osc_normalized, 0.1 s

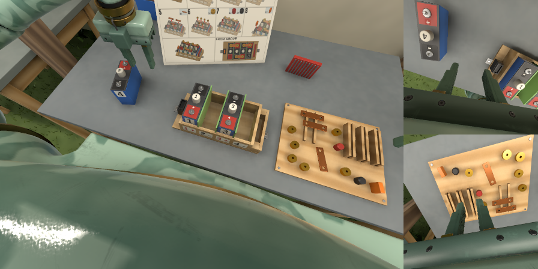R 370 -371 172, 0 0 -100, -1 100 0, 22. L 396 288 170, 1 0 -100, 19 -98 1, 45. Base. Head 19 68. Camera 118 19 498, 36 12 -92, 32 -95 0

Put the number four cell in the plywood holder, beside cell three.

[0.000, 0.000, 0.000, 0.000, 0.000, 0.000, 0.60, 0.005, 0.158, -0.020, -0.002, 0.006, 0.026, 0.17, 0.000, 0.000, 0.000, 0.000, 0.000]
